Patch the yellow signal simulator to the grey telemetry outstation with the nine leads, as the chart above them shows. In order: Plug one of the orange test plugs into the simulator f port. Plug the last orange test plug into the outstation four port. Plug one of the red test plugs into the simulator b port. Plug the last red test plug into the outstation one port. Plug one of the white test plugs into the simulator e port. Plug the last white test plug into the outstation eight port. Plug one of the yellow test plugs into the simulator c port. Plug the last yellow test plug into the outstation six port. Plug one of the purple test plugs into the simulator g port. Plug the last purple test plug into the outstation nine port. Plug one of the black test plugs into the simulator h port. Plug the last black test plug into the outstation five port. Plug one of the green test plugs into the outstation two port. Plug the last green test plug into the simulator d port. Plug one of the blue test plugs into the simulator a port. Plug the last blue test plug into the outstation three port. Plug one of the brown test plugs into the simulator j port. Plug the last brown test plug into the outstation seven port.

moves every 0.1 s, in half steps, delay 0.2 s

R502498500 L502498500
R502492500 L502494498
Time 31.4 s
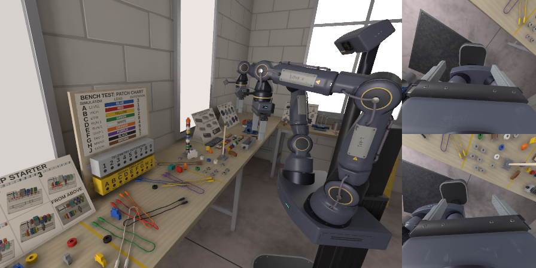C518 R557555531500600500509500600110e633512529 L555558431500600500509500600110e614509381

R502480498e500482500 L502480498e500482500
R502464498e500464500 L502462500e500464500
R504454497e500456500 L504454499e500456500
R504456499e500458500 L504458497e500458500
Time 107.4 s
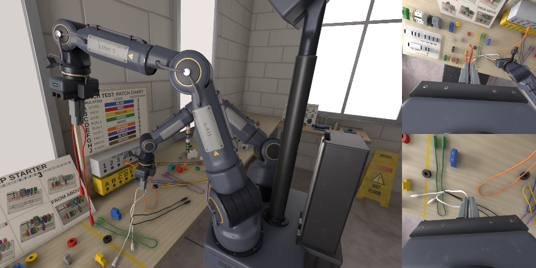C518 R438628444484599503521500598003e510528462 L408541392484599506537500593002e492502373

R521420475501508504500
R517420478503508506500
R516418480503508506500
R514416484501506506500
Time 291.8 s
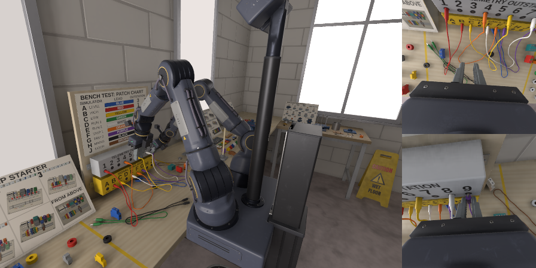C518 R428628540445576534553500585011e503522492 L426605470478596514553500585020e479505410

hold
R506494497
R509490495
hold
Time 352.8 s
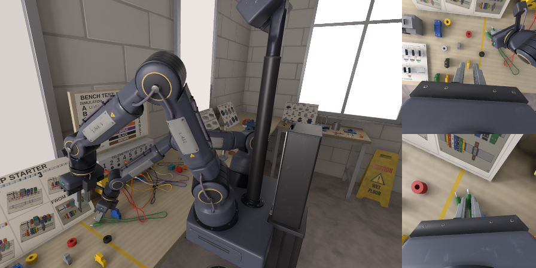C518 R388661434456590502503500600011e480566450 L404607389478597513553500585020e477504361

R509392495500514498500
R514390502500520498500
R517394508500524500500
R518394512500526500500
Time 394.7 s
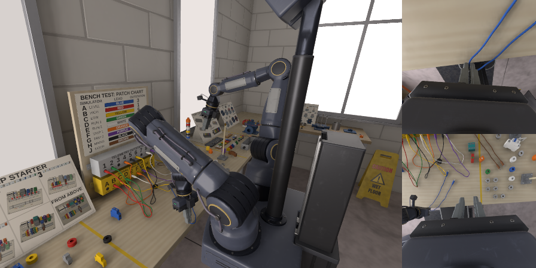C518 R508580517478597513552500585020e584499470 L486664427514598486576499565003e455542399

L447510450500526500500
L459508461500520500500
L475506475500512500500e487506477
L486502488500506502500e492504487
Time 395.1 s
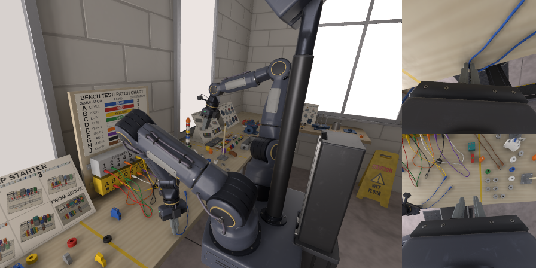C518 R508580517478597513552500585020e584499470 L475667416511598483587499550003e450543390

hold
L502498498
hold
hold
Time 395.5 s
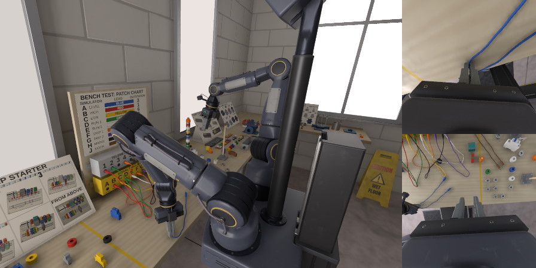C518 R508580517478597513552500585020e584499470 L473667415510598482588500548003e449543388

hold
L502500500
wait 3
L502500500500500500517
hold
hold
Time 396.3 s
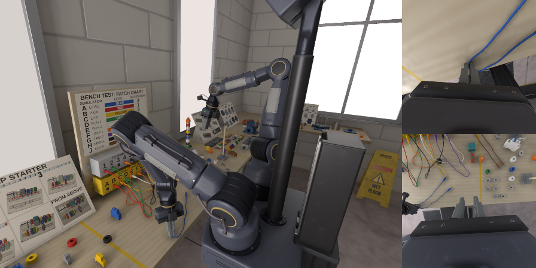C518 R508580517478597513552500585020e584499470 L473667415510598482588500548003e449543388

hold
L500498498
hold
L500488500
L499470504
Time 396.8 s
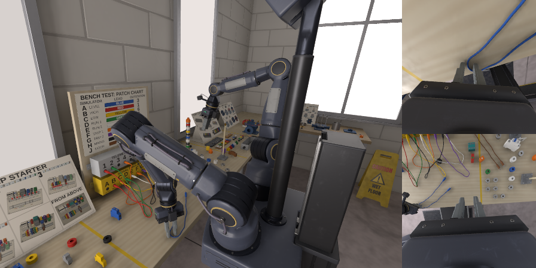C518 R508580517478597513552500585020e584499470 L473667415510598482588500548020e449543388

L497450506
L497434506
L499430504
L500438502
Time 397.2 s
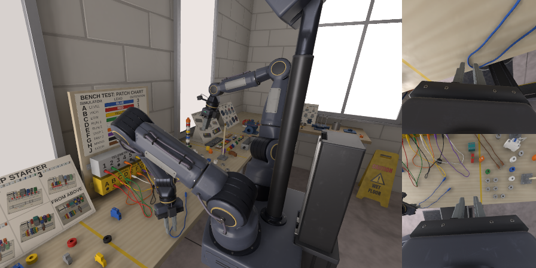C518 R508580517478597513552500585020e584499470 L472659416510598482588500548020e452536384

L500454500
L500466498
L502480498
L502490498
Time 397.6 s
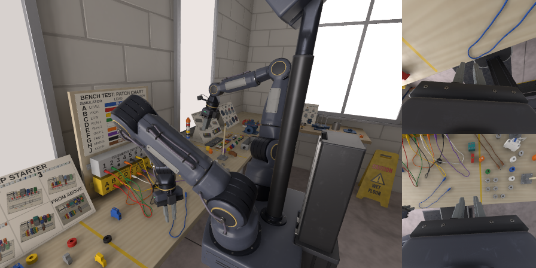C518 R508580517478597513552500585020e584499470 L472647417510598482588500548020e455529378

hold
hold
hold
L501500504
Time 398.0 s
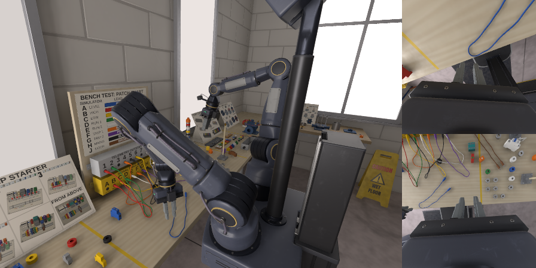C518 R508580517478597513552500585020e584499470 L472645417510598482588500548020e455528378

L497500523504502501500
L489496556512506502500e507500525
L482492595521510503500e520494546
L479484630527512507500e530490563
L478474658534516512500e542488571
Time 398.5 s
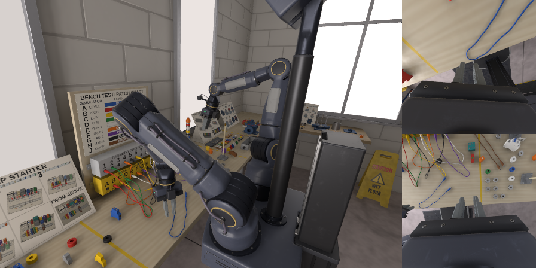C518 R508580517478597513552500585020e584499470 L470645426509599488589498545020e457528383

L482464668538518515500e550488572
L488452669539520517500e555488567
L494444658537520517500e554488559
L501446629532518514500e548490546
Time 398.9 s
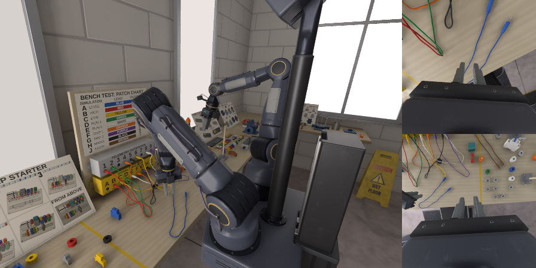C518 R508580517478597513552500585020e584499470 L466639460500599513594496532020e468525399

L504458590524512511500e534494532
L504474548513506508500e518498516
L502490512e507498505
L500496500e502500500
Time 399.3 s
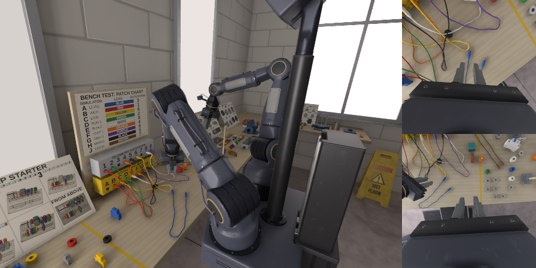C518 R508580517478597513552500585020e584499470 L466629486493594533598500521020e475524406

hold
hold
hold
hold
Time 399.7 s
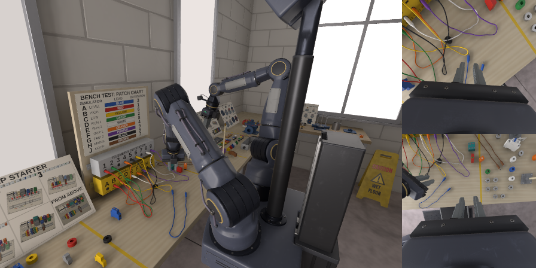C518 R508580517478597513552500585020e585499470 L466628487493594533598500521020e476524406

L499498496
hold
L501498496
hold
hold
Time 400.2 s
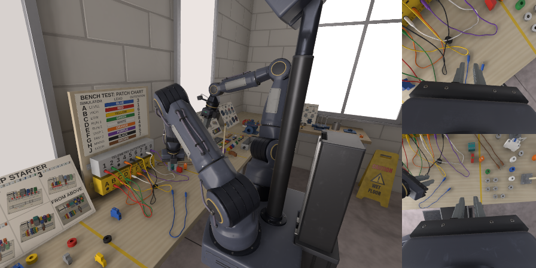C518 R508580517478597513552500585020e585499470 L466628486493594533598500521020e476524406

L500520498
L500542498
L502560498500502500500
L502568498502502500500
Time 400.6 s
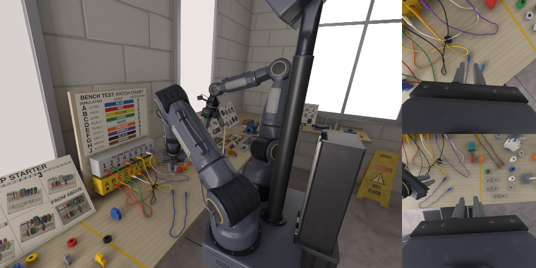C518 R508580517478597513552500585020e585499470 L466633486493594533598500521020e475526408

L499564496
L499554496
L500540498
L502526498
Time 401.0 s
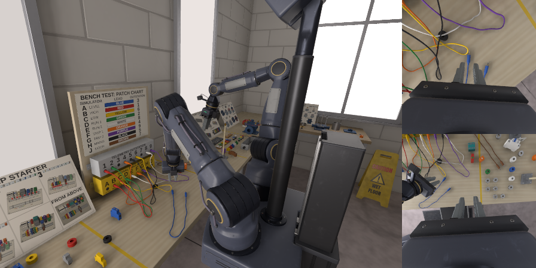C518 R508580517478597513552500585020e585499470 L466648486493594534598500520020e474533414

L502512498
hold
hold
hold
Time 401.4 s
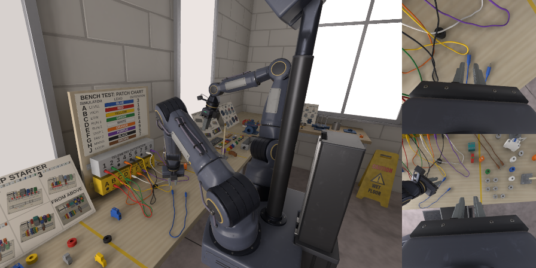C518 R508580517478597513552500585020e585499470 L466651486493594534598500520020e474536416

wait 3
L499510496512500502496
L499522496525500505500
L501526496531500506500
L501526496531500506500
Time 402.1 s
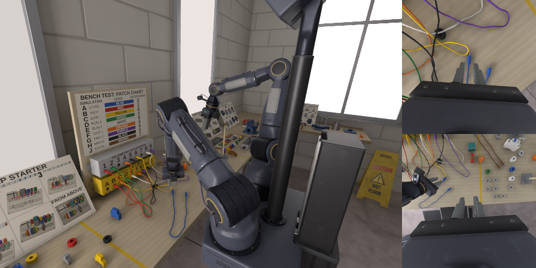C518 R508580517478597513552500585020e585499470 L466654486491589545598500520015e476535418

L501524496529502506500
L500520498527502505500
L498520502525500505500
L497524508519500504500
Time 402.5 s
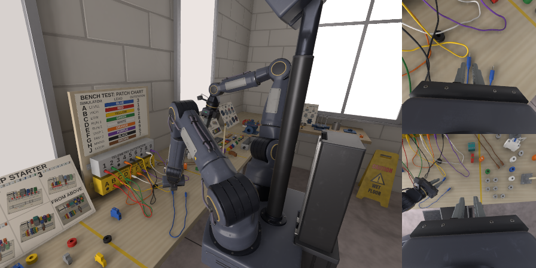C518 R508580517478597513552500585020e585499470 L466659486489579561598499519016e485539426

L498524514512500502500
L496520515
L498516512
L499512510
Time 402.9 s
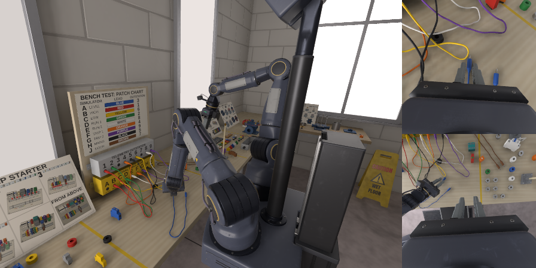C518 R508580517478597513552500585020e584499470 L465665489487572568598500519016e487547431

L501506506
hold
hold
hold
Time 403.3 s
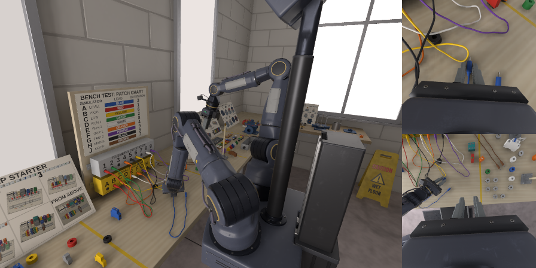C518 R508580517478597513552500585020e585499470 L465666491487572568598500519015e486549432

L500500498500500500484
hold
hold
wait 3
L502486498
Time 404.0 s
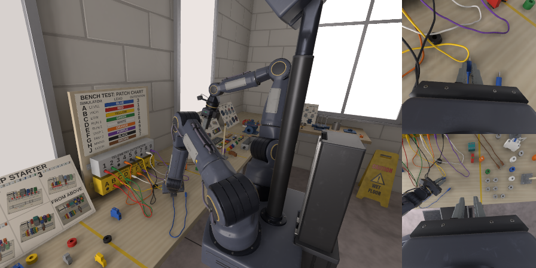C518 R508580517478597513552500585020e584499470 L465666490487572568598500519011e486549432

L502460498
L502430498
L501408496500496500500
L499396494500492500500
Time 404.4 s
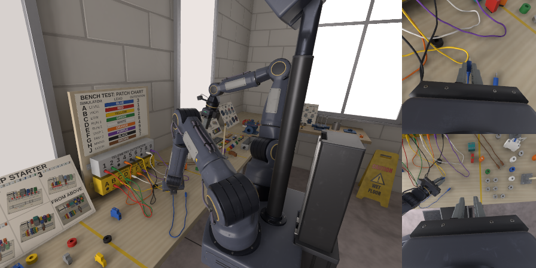C518 R508580517478597513552500585020e585499470 L465656490487572568598500519010e487542428

L501394492500490500500e530418454
R497504492500504500500 L501392490502486500500
R492516485500514502500 L498392486500482502500
R485530476502522502500 L498390484500478502500
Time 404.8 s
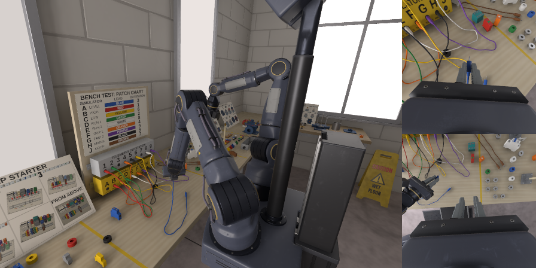C518 R508581517478597513553500585020e584499470 L465635489482572567596499527010e493523418

R482542468502530502500 L500394484500478500500
R477548465502534502500 L498394484500478500500
R477550463502536502500 L495394480500478500500
R477550463502538502500 L486402468498476498500
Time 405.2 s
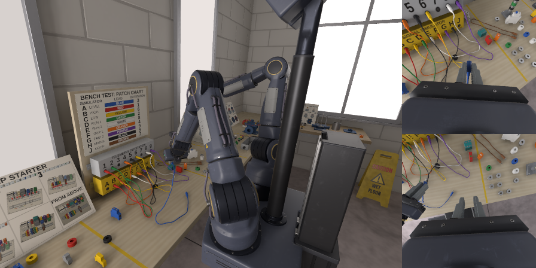C518 R503590511480596519570500572020e576497466 L464612486471572563591500542010e505509405

R477548463502536502500 L469422448494472497500
R477550463502536502500 L451448430491470495500
R477550465502536502500 L439478417489472493500
R477548465502534502500 L434496412489474491500
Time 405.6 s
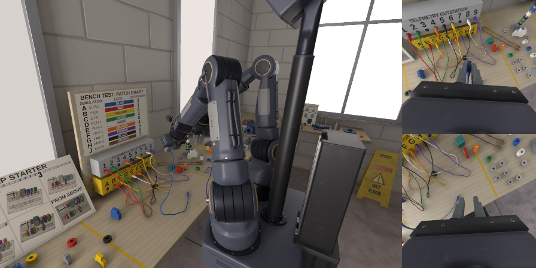C518 R498602503486596526587499549020e559497457 L458594475461575553580500560011e512501391

R479550462502534502500 L432502410489474489500
R479550462502536502500 L434502410489476489500
R479550462502538502500 L436500412491476489500
R477550463502536502500 L441500419491476489500
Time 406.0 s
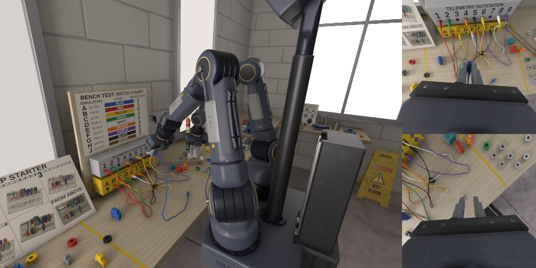C518 R492614495494595531598500520020e541501445 L441594454458583537565500576011e506499384

R479550462502536502500 L451500432491480491500
R479552464502536502500 L461500447493484493500
R479552464502536500500 L473500461497488494500
R481560466502532500500 L485500478
